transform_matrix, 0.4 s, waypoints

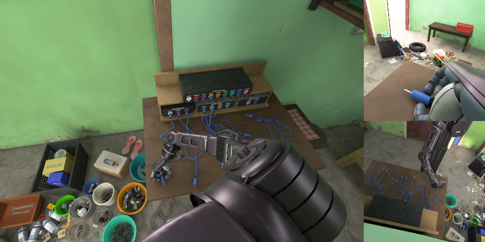R 327 -126 -1, -50 22 -84, 41 91 0, 10, tips 15 23 91, 15 56 92, 6 37 63, -8 34 56, -18 32 50. Base. Head -41 54. Camera 105 -50 744, 45 -38 -81, -65 -76 0
matrix: -0.764 0.405 -0.502 0.327 0.340 0.914 0.220 -0.126 0.548 -0.003 -0.836 -0.001; gripper: 0.010; thumb: 0.015 0.023 0.091; index: 0.015 0.056 0.092; middle: 0.006 0.037 0.063; ring: -0.008 0.034 0.056; little: -0.018 0.032 0.050
base: 0.000 0.000 0.000
head: -0.711 0.940

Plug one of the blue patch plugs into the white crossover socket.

matrix: -0.764 0.405 -0.502 0.328 0.341 0.914 0.219 -0.127 0.548 -0.004 -0.836 -0.002; gripper: 0.002; thumb: 0.015 0.028 0.091; index: 0.015 0.050 0.092; middle: 0.005 0.036 0.063; ring: -0.008 0.034 0.057
head: -0.710 0.940
